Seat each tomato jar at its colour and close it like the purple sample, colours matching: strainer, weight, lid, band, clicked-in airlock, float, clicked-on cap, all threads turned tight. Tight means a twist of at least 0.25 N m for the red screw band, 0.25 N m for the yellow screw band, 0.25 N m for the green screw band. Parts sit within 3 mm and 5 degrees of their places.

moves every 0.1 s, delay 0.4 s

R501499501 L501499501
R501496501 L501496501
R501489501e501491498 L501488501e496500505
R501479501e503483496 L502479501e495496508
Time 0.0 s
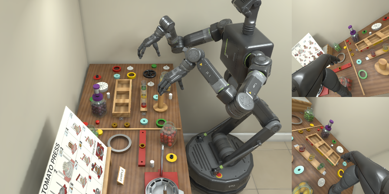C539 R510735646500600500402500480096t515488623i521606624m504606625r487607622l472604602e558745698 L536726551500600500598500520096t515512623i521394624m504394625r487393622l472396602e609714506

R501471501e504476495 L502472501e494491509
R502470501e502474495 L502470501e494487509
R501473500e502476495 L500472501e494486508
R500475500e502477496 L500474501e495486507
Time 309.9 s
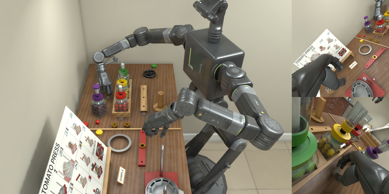C539 R446784617500600500539500408019t515530624i524563625m506564625r490540566l479539559e499715671 L515711458500600500597500476026t514474624i524433625m506433625r490460566l478461560e610688438

Rt500505499i499499500m500498499
R500500500t501511497i499498499m500495498r500500498l500500498
Rt502513496i499497498m500494498r500500497
Rt501511497r500500497l501500497
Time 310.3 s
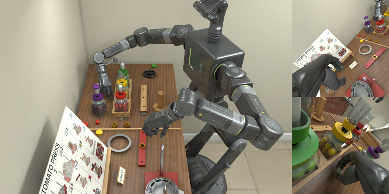C539 R446785618500600500539500408015t515531625i524559626m506561626r490540566l479539559e499716671 L515711458500600500597500476026t514474624i524433625m506433625r490460566l478461560e610688438

Ri499495498m499494498r500500497
Rr500500497l501501498
Rr500500497l500500498
hold
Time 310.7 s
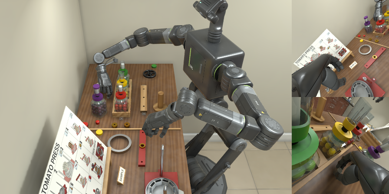C539 R446786617500600500539500408012t516533624i524559625m507561625r490540564l479539558e499716670 L515711458500600500597500476026t514474624i524433625m506433625r490460566l478461560e610688438

Ri499496499r500500497l500500498
hold
Rr500501498l500501498
hold
R501493500
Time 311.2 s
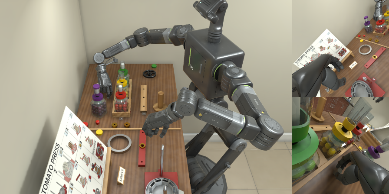C539 R446785617500600500539500408012t516533624i524558625m506561625r490540559l479540554e499716670 L515711458500600500597500476026t514474624i524433625m506433625r490460566l478461560e610688438

R501481501r499501499l500501499
R500464501e499484508
R500451501e499478510
R501443500500499500500r500501499
R504441500500497499500
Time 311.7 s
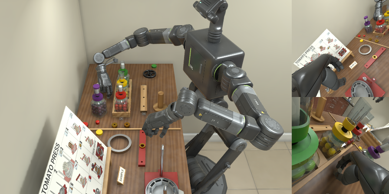C539 R446785617500600500539500408012t516533624i524559625m506561625r491541558l479541552e499716671 L515711458500600500597500476026t514474624i524433625m506433625r490460566l478461560e610688438

R508441499500496499500
R514442497500494500500t500511496i499495498m500493497r500501499
R522444496500493500500t500513496i499494498
R528446494500493500500t500514496i499493498m500492497
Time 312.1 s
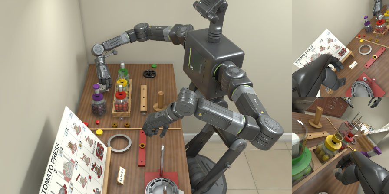C539 R446771618499600500539500408012t516533624i524559625m506561625r490541557l478542551e499709674 L515711458500600500597500476026t514474624i524433625m506433625r490460566l478461560e610688438

R532451494500494499500i499494498e507482511
R534456493500493499500
R533468493500493499500
R529483494500493500500
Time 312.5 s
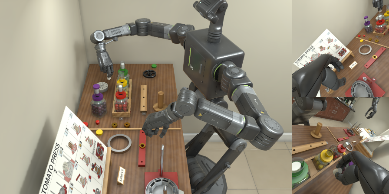C539 R451746617499600500546500411012t515533624i523558625m506561625r490543556l478542551e500702677 L515711458500600500597500476026t514474624i524433625m506433625r490460566l478461560e610688438

R521497496499494500500
R512509498499495499500t501512496i499496498m500493497
R505512499500496499500t501510497i499497499
hold
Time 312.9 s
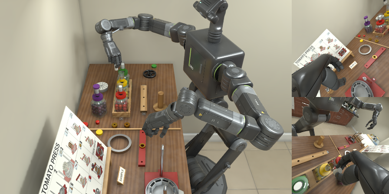C539 R463729614500600500554500416011t515533624i524558625m506561625r490543556l478542551e503696681 L515711458500600500597500476026t514474624i524433625m506433625r490460566l478461560e610688438

R500503500t500510497m500494497
Rm500494498
hold
hold
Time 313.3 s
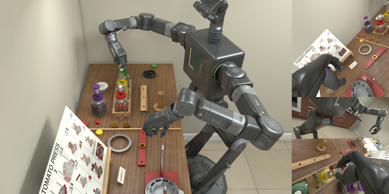C539 R469730613500600500560500420011t515533624i524558625m506561625r490543556l478542551e504697683 L515711458500600500597500476026t514474624i524433625m506433625r490460566l478461560e610688438

R501501501499500501500
R501503502499500502500t500507498i500497499m500494498
R501506502499500502500t500506498m500495498r500500501
R501507501t500505499i500498499r500500502l500500501
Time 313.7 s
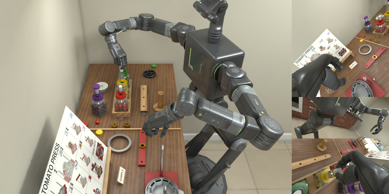C539 R469732613500600500561500421012t515533624i523559625m506561626r490543556l478542551e504697682 L515711458500600500597500476026t514474624i524433625m506433625r490460566l478461560e610688438

R501511500t500505499m500496498r500499502l501499502
R500513500t500504499i500499500r500499502
R500513500t500505499r500499502l501499502
R500509500r500500502
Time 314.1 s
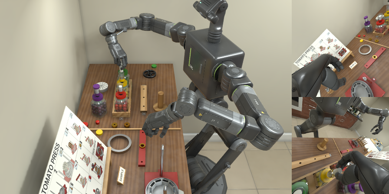C539 R469733613498600499561500421012t515533624i524558625m506561626r490543556l478542551e505697683 L515711458500600500597500476026t514474624i524433625m506433625r490460566l478461560e610688438

R501505501
Rl500500501
hold
Rm500497499r500500501
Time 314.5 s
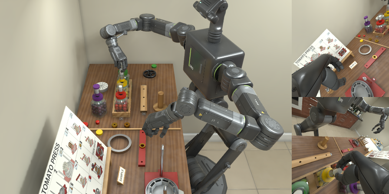C539 R469738613498600499561500421013t515532625i524559625m507561625r490541559l479540553e506698684 L515711458500600500597500476026t514474624i524433625m506433625r490460566l478461560e610688438

hold
R500499500t500502500i500499500m500498500
Rt500499500i500499500m500499500r500500499
Ri500501500m500501500
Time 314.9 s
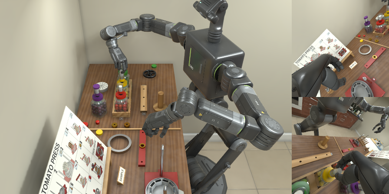C539 R469739613498600499561500421013t515532625i524558625m507561625r490542560l479540555e506699684 L515711458500600500597500476026t514474624i524433625m506433625r490460566l478461560e610688438

Rt500499500i500502500m500502500
Rt500498500i500503500m500503500
Rt500497500i500504500m500503500
Rt500496500i500507500m500504500r500500502l500500502
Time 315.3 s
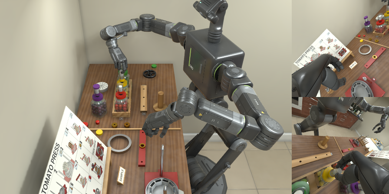C539 R469739613498600499561500421014t515531625i524558625m507561626r490542561l479540555e506699684 L515711458500600500597500476026t514474624i524433625m506433625r490460566l478461560e610688438

Rm500503499r500498503l500499503
Rr500498503
Rr500499503l501499502
hold
